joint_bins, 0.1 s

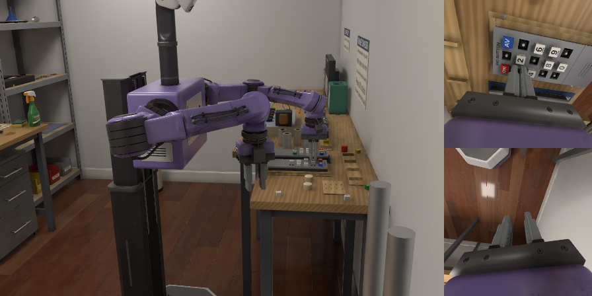R joints 151 81 38 131 66 112 -102, 371 -308 142, 0 0 -100, 92 38 0, 28. L joints 83 53 94 98 -60 -108 170, 522 247 51, 1 0 -100, -100 -2 -1, 5. Torso joints 674. Base. Camera 524 -1441 589, -20 94 -29, 98 20 -3

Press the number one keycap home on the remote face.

129 130 128 129 126 130 127 76 132 131 128 132 133 123 131 21 128 128 128 128
